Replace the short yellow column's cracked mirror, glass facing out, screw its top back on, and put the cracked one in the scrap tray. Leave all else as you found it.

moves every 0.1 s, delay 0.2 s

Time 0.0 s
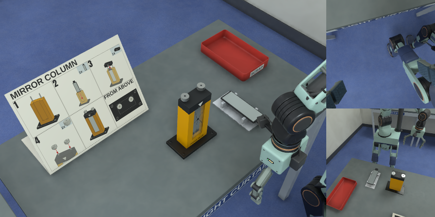C549 R577728380508600500575494566138e635602405

hold
B496503500
B487509500
B476517500
B466524500
B459529499
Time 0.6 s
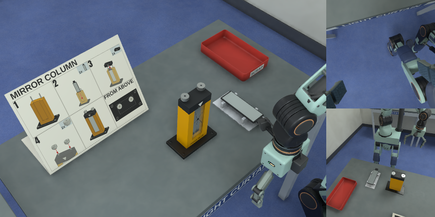C549 R578728374508600500575494566138e636602399

B457530499
B460528500
B468523500
B479515500
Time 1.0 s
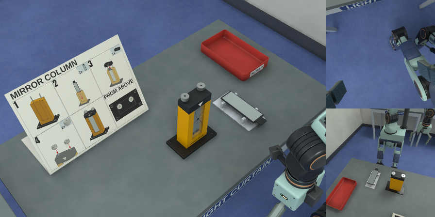C549 R581728352508600501575493566138e639602377

B491506500
hold
hold
hold
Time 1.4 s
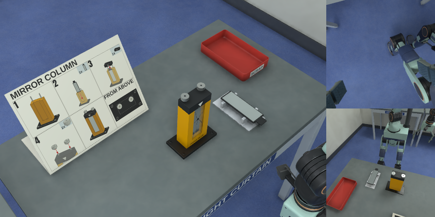C549 R582728345508600501575493566138e640602370

hold
hold
R497497508500504500496
R493494518500509501487
R488491530500515501500
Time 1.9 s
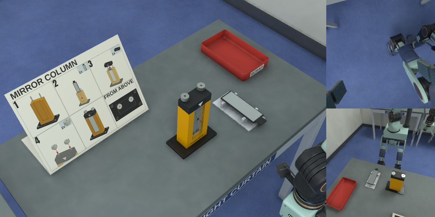C549 R582728346508600500575494566138e640602371

R485488539501520501483
R482486544501522501500
R482486545501523502486
R481485546501524502500
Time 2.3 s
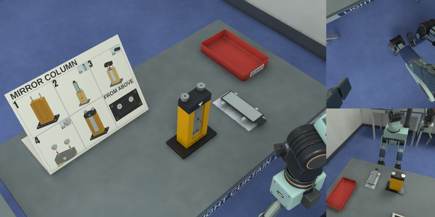C549 R576723362506600499591495541116e642601373

R481485546502524501486
R481486547502523501500
R482487546502523502487
R482487546501524502500
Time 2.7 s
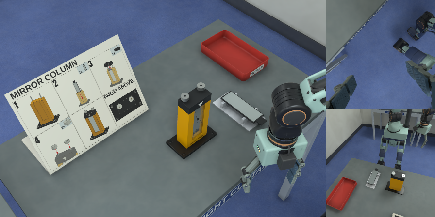C549 R568717380504600498599496511096e641601377

R481488547501524501488
R480489548502524501500
R481491547502524501489
R481493548501524502500
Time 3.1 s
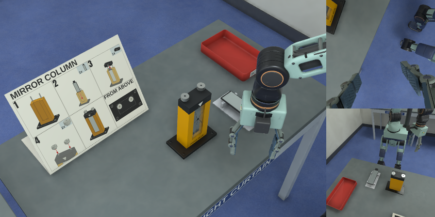C549 R560712401502600498597497475079e635603382

R480495548501524501490
R481496548501524501500
R480497548501525501492
R481499548501525501500
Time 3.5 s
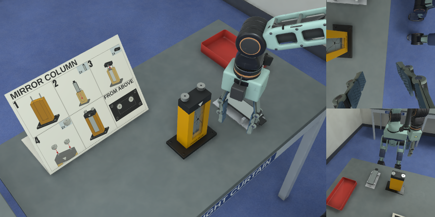C549 R551709424501600499579499438063e626608389

R480501547501524501493
R480502547501524501500
R480502548501524500494
R481502546501523500500
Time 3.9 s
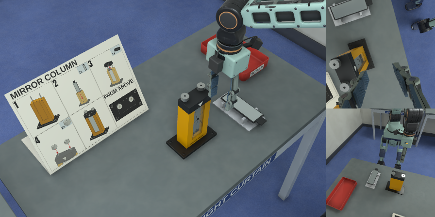C549 R543709445500600500551499414050e614616398

R483502541501521501500
R487501532501516501500
R491501522500511501500
R495501511501506501500
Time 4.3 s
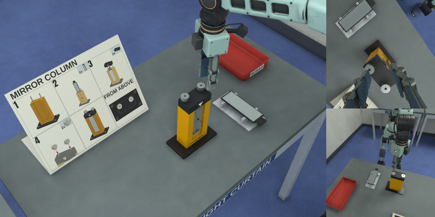C549 R536710461501600500524500403044e604628407

R499500503501502501497
hold
hold
hold
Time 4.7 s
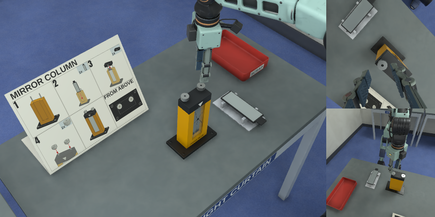C549 R535710465500600500517500401041e603630409

hold
R500508498500506500500
R501517496500513500500
R501525495499515500500
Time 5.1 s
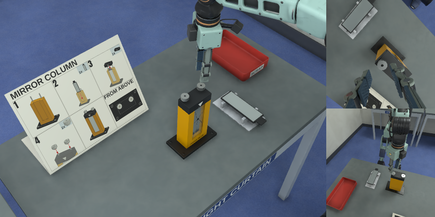C549 R535711465500600500513500401041e603630409

R502528496499514500500
R501526498500509500500
R500520499
R500510499
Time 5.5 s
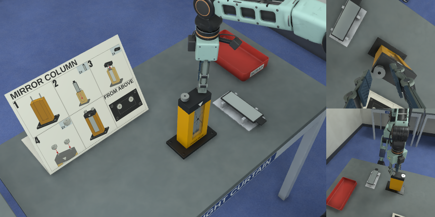C549 R535722463500600499494499400041e601631408

R500503500
hold
hold
R500503500500500499460
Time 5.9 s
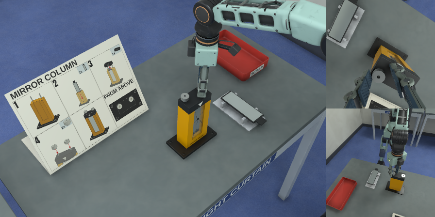C549 R535724463500600500494500400041e600632408

hold
hold
hold
hold
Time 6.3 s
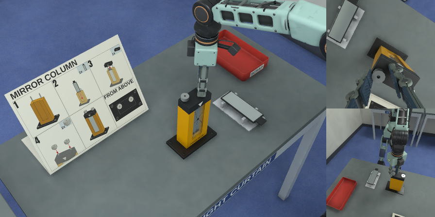C549 R535724464500600500493500400028e600632408

hold
hold
hold
hold
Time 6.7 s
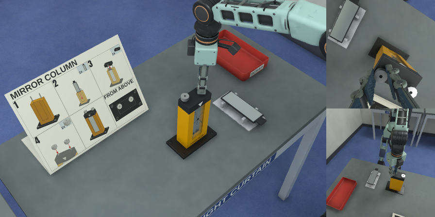C549 R535724464500600500493500400024e600632408

hold
R500502496500491500500
R500502496500481500500
R500502496500465500500
R500502496500451499500
R500502496500444499500
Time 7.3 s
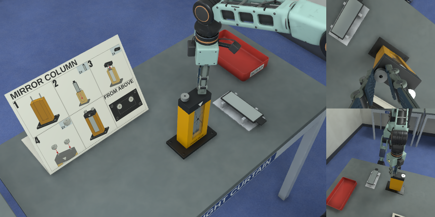C549 R535724464500600500512500401024e601632409

R500502495500443499500
R501503495500443499500
R501503495499443499500
R501503495499443499500
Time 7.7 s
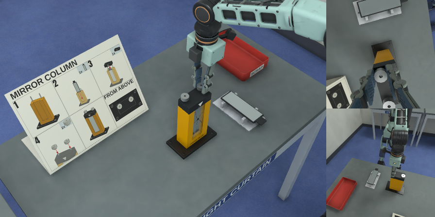C549 R535724465500600501580501440024e604631412

R502503495499443498500
R502503495499442498500
R503503495499443498500e508503514
R503503495499444498500
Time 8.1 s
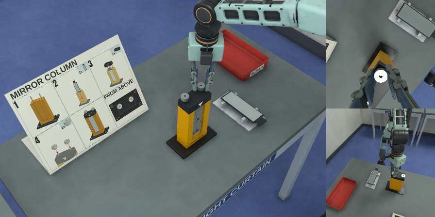C549 R535724465499600502595501530024e607631416

R503503495499443497500
R504503496499443497500
R504503496499443497500
R504503496499443497500
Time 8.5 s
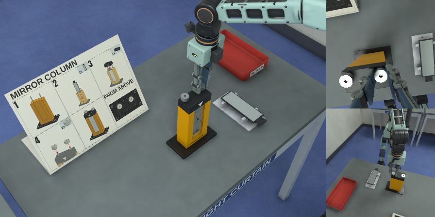C549 R534724464498600501542500591024e611632421

R504504497500443497500
R505504497500444498500
R505504498500443498500
R505504498500444498500
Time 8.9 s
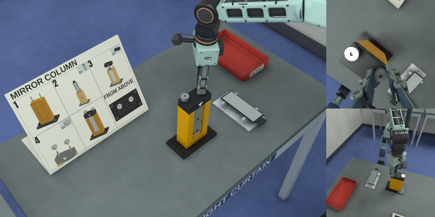C549 R534724464498600500470499596024e613634425

R504504498500443498500
R504504499500444498500e506508513
R504504499500444498500e506509513
R504504499500443498500e505509512
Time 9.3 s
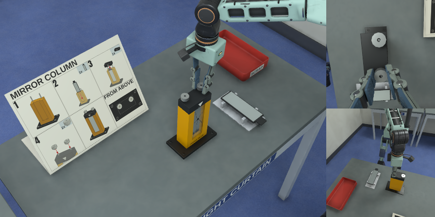C549 R534724464498600500410499543024e615636430

R504504499500446498500
R503504499499458498500
R503504499499474498510
R503504499499494498509
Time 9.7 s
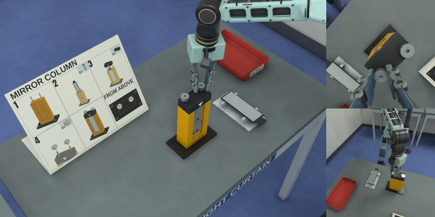C549 R535724464498600500406499466024e617639434

R502504500500513499500
R500504499500533500500
R500503500500548500500
R500504500500555500500
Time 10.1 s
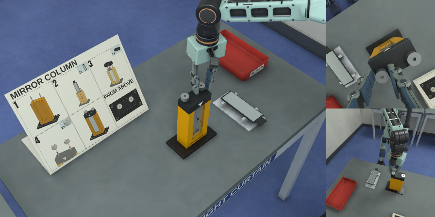C549 R535724463499600500406499467033e617638433

R500504499500556500500
R500504498500557500500
R500503499500557501500
R499503498500557501500
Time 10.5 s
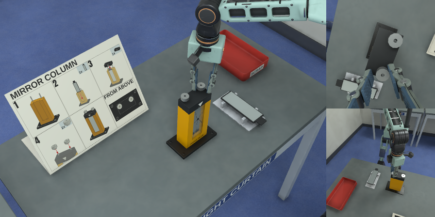C549 R536724464500600500416500554033e614636428

R499503499500557501500
R499503499500556500500e495497493
R499503499500556500500
R498503500500556501500
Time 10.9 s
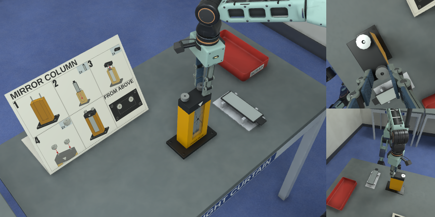C549 R536724464499600500475500597033e612633424

R498503500501556501500
R499503501501556500500
R498503501501557501500
R499503502501556501500
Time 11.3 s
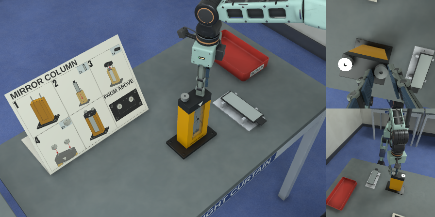C549 R536724463500600500563500578033e609632420

R499502502501556500500
R499502502500556500500
R500502501501556500500
R500502500500556500500
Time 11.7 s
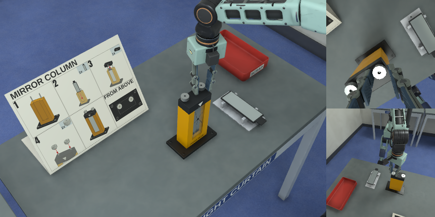C549 R535724463500600500599500516033e606631416

R499502498500556500500
R500502499500556500500
R500502499500554500500
R500502499500542500500
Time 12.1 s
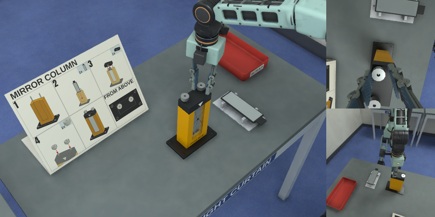C549 R535724463500600500578500438033e603631412

R500502499500525500467
R500502499500505500500
R499502499500486500500
R500502497500466500500
